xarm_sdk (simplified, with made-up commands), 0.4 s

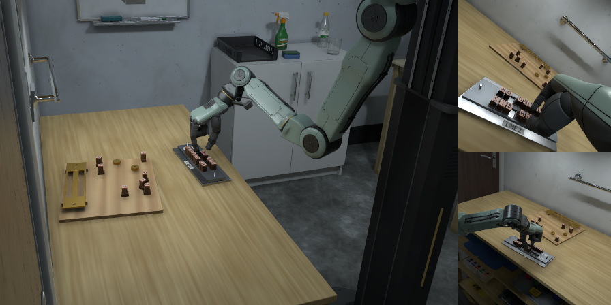R 449 -378 61, 8 0 -100, 100 6 8, 10, tips 19 35 149, 20 77 151, 9 53 79, -13 49 72. Base. Camera 795 1110 774, -26 -86 -43, -96 26 4
arm.set_servo_cartesian([449.3, -377.7, 61.0, 175.5, 0.0, 93.3])
arm.set_gripper_position(76)
arm.move_thumb(18.7, 35.4, 148.9)
arm.move_index(20.5, 76.8, 150.6)
arm.move_middle(8.5, 52.6, 79.0)
arm.move_ring(-13.3, 49.4, 72.2)
base.move(0.0, 0.0, 0.0)

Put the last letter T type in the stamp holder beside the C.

arm.set_servo_cartesian([523.5, -386.6, 75.0, 176.0, 0.0, 91.7])
arm.set_gripper_position(73)
arm.move_thumb(18.9, 35.6, 148.9)
arm.move_index(20.3, 77.2, 150.5)
arm.move_middle(7.6, 52.3, 87.2)
arm.move_ring(-13.3, 48.2, 79.2)
